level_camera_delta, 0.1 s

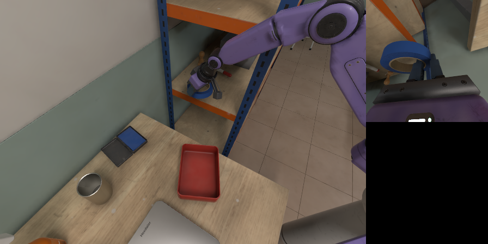R 41 479 542, -30 89 34, -74 0 -67, 20. Camera 572, 0 79 62, 100 0 0

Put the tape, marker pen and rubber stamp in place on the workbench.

R499485440496484499480
